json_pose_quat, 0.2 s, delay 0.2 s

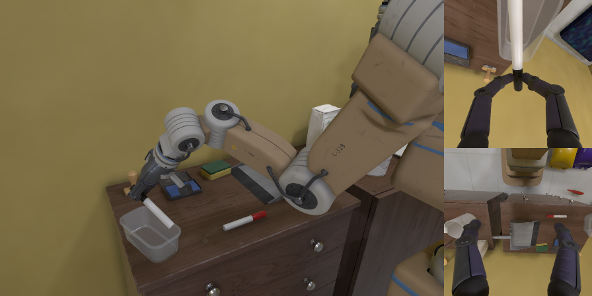R 305 -44 1173, 0 0 -100, 0 100 0, 126, tips 0 -74 146, 0 74 147. L 480 481 943, 52 29 -80, -55 84 -5, 10, tips 0 13 146, 0 -14 146. Camera -125 592 1333, 80 -43 -42, -47 -88 1
{"right": {"position": [0.305, -0.044, 1.173], "rotation": [0.001, 0.000, -1.000, 0.001], "gripper": 0.126, "thumb": [0.000, -0.074, 0.146], "index": [0.000, 0.074, 0.147]}, "left": {"position": [0.480, 0.481, 0.943], "rotation": [0.305, -0.278, 0.908, 0.068], "gripper": 0.010, "thumb": [0.000, 0.013, 0.146], "index": [0.000, -0.014, 0.146]}}

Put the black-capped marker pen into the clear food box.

{"left": {"position": [0.482, 0.483, 0.913], "rotation": [0.304, -0.282, 0.907, 0.069], "gripper": 0.000, "thumb": [0.000, -0.002, 0.139], "index": [0.000, 0.009, 0.136]}}
